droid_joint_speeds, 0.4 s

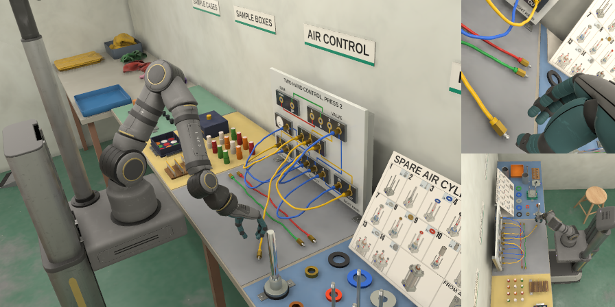R joints -17 38 -70 143 -64 -46 62, 314 -232 89, 0 0 -100, 90 -43 0, 22, tips 13 22 104, 18 57 105, 4 57 105. Torso joints 581. Base. Camera -84 -1129 881, 34 81 -48, 89 -44 -12

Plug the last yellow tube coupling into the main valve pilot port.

[0.22, 0.31, 0.45, -0.14, 0.43, 0.03, 0.11, 0.72, 0.000, 0.000, 0.000, 0.000, 0.000, 0.000, 0.000, 0.000, 0.000, 0.000, 0.000, 0.000, 0.000]
